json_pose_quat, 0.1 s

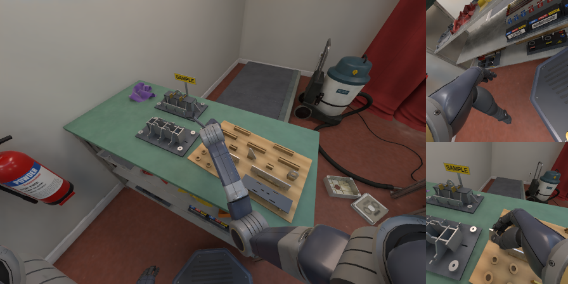R 622 6 986, 35 40 -85, 82 -57 7, 0, tips 15 41 124, 24 54 125, 6 54 126, -10 43 56, -22 42 51. L 92 272 522, 0 0 -100, -100 0 0, 96, tips 15 12 123, 21 -106 124, 4 -106 125, -13 -107 122, -28 -104 102. Base. Head -4 49. Camera 110 -4 1510, 65 -4 -76, -6 -100 0
{"right": {"position": [0.622, 0.006, 0.986], "rotation": [0.097, -0.846, -0.455, -0.260], "gripper": 0.000, "thumb": [0.015, 0.041, 0.124], "index": [0.024, 0.054, 0.125], "middle": [0.006, 0.054, 0.126], "ring": [-0.010, 0.043, 0.056], "little": [-0.022, 0.042, 0.051]}, "left": {"position": [0.092, 0.272, 0.522], "rotation": [0.001, 0.707, -0.707, 0.001], "gripper": 0.096, "thumb": [0.015, 0.012, 0.123], "index": [0.021, -0.106, 0.124], "middle": [0.004, -0.106, 0.125], "ring": [-0.013, -0.107, 0.122], "little": [-0.028, -0.104, 0.102]}, "base": [0.000, 0.000, 0.000], "head": [-0.063, 0.857]}

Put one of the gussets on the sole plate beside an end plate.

{"right": {"position": [0.642, 0.051, 0.987], "rotation": [0.101, -0.841, -0.462, -0.263], "thumb": [0.017, 0.061, 0.116], "index": [0.022, 0.045, 0.121], "middle": [0.005, 0.043, 0.120], "ring": [-0.010, 0.042, 0.056]}}
